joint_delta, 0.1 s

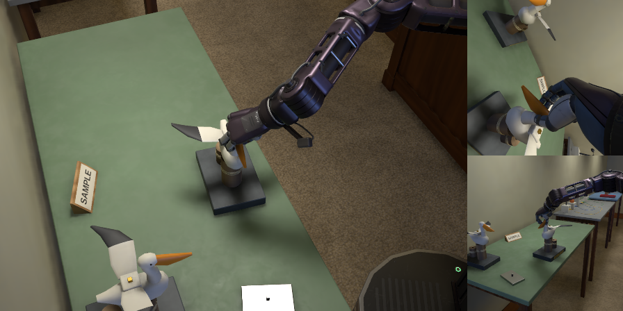R joints 95 7 -112 71 53 -58 45, 651 15 1021, 24 -39 -89, 88 48 3, 17, tips 13 23 104, 20 54 105, 6 53 105, -8 36 47, -18 35 43. Torso joints 731. Base. Camera 571 765 1875, 8 -64 -76, -99 -12 0

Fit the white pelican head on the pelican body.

R500500500501500500501512t500494500i500506500m500509500r500498505l500498504 B500500500
